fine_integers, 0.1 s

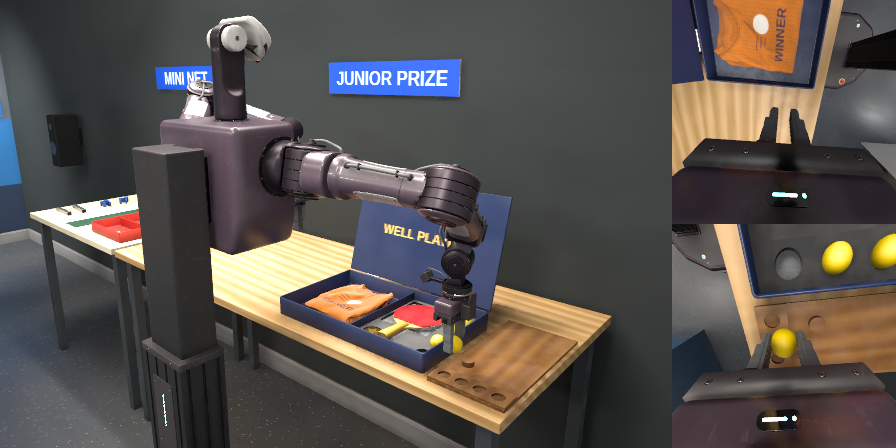R 353 -411 887, 0 0 -100, 100 0 0, 35. L 399 169 1057, 0 -7 -100, -100 -1 0, 16. Base. Camera -671 -1018 1500, 69 67 -27, 69 -72 -1
35264,-41061,88714,-22178,-22244,-48,3465,39923,16864,105715,21989,-21788,763,1594,0,0,0

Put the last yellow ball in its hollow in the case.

35633,-38463,88718,-22155,-22246,-60,3283,39917,16840,105721,21979,-21782,778,1594,4,-8,0
